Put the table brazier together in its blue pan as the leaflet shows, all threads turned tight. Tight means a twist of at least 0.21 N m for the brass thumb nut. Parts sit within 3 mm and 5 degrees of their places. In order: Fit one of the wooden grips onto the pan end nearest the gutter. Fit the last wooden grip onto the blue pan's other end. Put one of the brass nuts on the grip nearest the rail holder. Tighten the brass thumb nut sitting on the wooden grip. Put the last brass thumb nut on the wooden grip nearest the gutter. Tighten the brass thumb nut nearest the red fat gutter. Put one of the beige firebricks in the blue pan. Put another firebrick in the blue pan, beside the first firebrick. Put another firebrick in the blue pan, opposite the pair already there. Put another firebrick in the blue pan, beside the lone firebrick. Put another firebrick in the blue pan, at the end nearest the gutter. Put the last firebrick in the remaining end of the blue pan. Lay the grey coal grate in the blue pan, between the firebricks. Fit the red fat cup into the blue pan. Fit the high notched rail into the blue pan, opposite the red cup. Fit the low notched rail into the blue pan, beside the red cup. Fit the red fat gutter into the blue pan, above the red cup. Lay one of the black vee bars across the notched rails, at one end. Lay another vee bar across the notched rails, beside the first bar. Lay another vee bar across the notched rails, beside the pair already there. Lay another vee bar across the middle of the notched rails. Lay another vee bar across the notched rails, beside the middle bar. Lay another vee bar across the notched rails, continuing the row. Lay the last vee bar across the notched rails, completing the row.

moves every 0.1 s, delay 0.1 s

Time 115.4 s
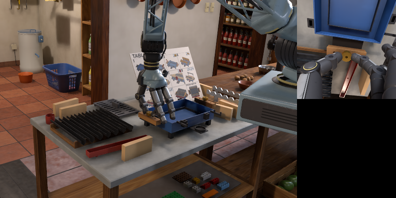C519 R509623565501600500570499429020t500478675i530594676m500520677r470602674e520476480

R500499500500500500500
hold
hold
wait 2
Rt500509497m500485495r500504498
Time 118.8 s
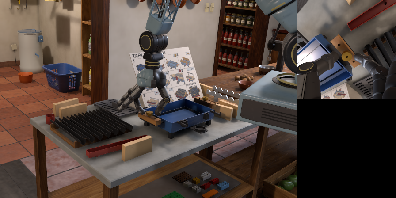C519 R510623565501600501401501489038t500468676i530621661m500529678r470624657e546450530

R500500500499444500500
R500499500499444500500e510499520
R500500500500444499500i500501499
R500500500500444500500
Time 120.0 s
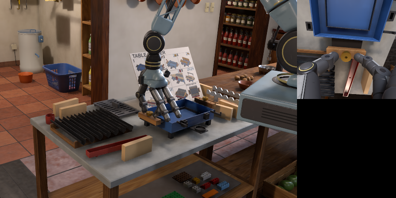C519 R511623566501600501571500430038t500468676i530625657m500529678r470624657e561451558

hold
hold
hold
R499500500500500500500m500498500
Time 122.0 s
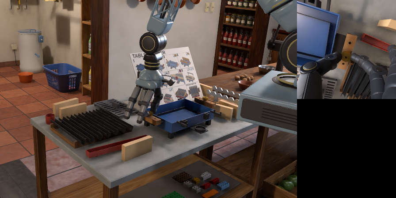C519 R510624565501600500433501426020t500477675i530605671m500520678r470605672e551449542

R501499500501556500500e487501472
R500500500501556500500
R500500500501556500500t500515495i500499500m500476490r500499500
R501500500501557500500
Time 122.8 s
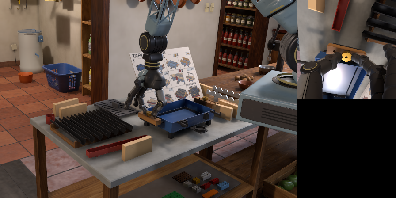C519 R510623565501600501421500562020t500477675i530597675m500520678r470597675e541452523

R500500499501556500500t500513495m500478491e486510470
R500500499501555501500m500479491
R500500499501554501500m500479492e486512470
R500500499500553500500
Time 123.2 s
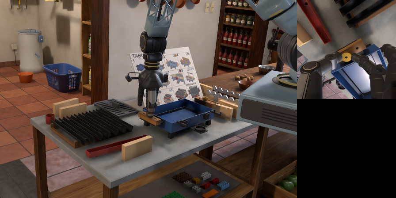C519 R510623565501600501489499599020t500477675i530595676m500520678r470595676e536455511

R500500499500552500500
R500500499501550500500
R500500499501549500500
R500500499501549500500e489515474
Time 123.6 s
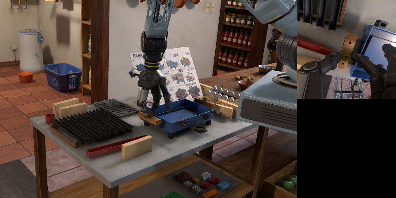C519 R510623565501600501565499576020t500477675i530595676m500521678r470595676e530460501

R500500500501549501500t500512496
R500500499501549501500
R500500499501548500500e490517477
R500500500500547500500
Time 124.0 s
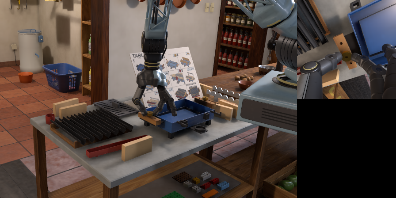C519 R510623565501600501597499525020t500477675i530595676m500521678r470595676e526466492

R500500499501547500500e491517479
R500500500501547501500
R500500499501544501500t500511496m500480492e493516481
R500500499500538501500
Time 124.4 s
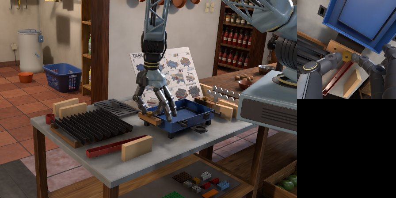C519 R510623565501600501588500453020t500477675i530595676m500520678r470595676e522473483

R500500499500527500500
R500500500500514500500
R500500499
hold
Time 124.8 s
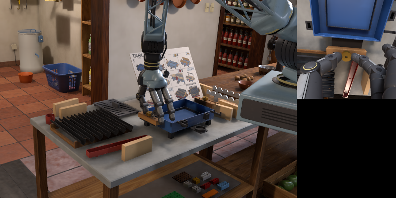C519 R510623565501600501568500427020t500477675i530595676m500520678r470595676e520477479

hold
Rt500508498m500488496
R499500500t500501500m500498500
Rt500499500m500501500
R500500500500498500500
R500500500500488500500t500499499m500500499
R501500501500477499500t500499500m500500499
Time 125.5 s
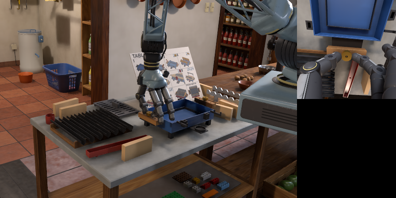C519 R509623565501600501568500427024t500475676i530595676m500522679r470595676e520477479

R501499501499465499500t500496500m500504500e504490511
R500499501499457500500t500492500i500513493m500508500r500513493
R500499500499453500500t500491500i500520489m500508500r500520489
R501499500499453500500t500496500i500522486m500504500r500522486e509484518
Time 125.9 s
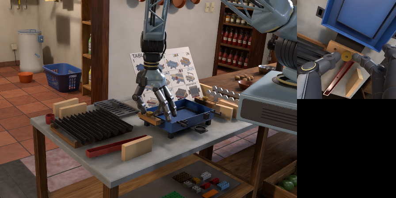C519 R509623565501600501593499463031t500472676i530597675m500526678r470597675e522473484

R501499500499453500500t500499500i500517488r500517488
R500499500500452500500t500502500i500511491m500499500r500511491
R500499500500451499500i500507494r500507494
R500499500499451499500r500504497e509486521
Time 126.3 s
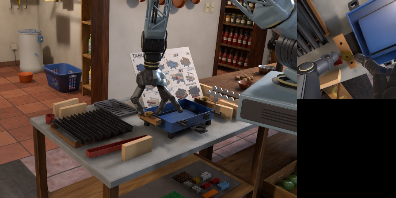C519 R510623565501600501596499529039t500468676i530621660m500530678r470620660e526466492

R500500500499451499500
R500500500499451500500i500501499
R501500500499450500500e511487525
R501499500499449500500
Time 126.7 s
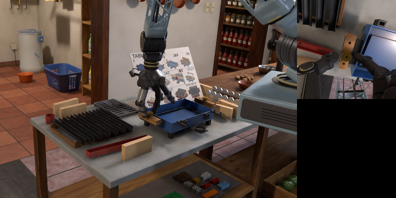C519 R510623565501600501555498584037t500469676i530624657m500529678r470625657e530460501

R500500500499448499500
R500500501499446499500
R500500501499445500500
R500499500499444500500e514490527
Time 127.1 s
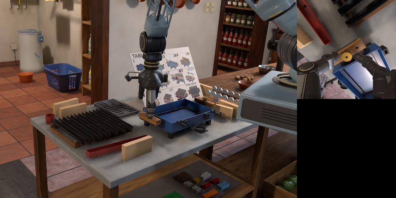C519 R510623565502600501484499599037t500469676i530624657m500529678r470624657e535455511

R501499500499444500500
R501499500499444499500
R501500500499444499500
R500500500499444500500
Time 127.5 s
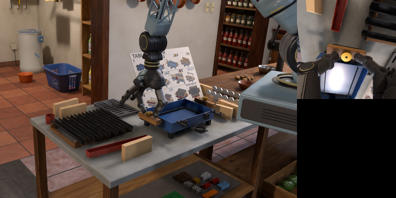C519 R510623565501600501418500557037t500469676i530624657m500529678r470624657e541451522

R500500500499444500500e512496525
R500500501499444500500
R500500501499444499500
R500500500499444500500
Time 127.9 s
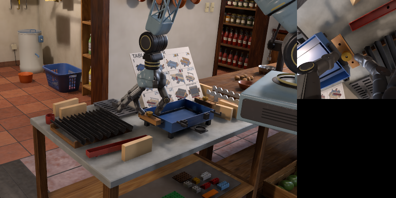C519 R510623565501600501402501481037t500469676i530624657m500529678r470624657e546450532

R501500500499444500500
R501500500499444500500
R500499500500444500500e511500520
R500500500500444500500
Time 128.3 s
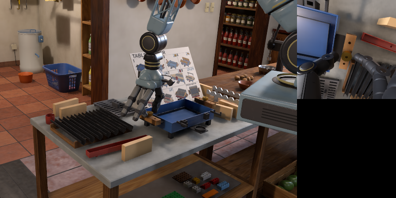C519 R510623565501600501445501416037t500469676i530624657m500529678r470624657e552449542

R500500500499444500500
R501501501499445499500
R500501501499445500500e511503522
R500501499500448500500
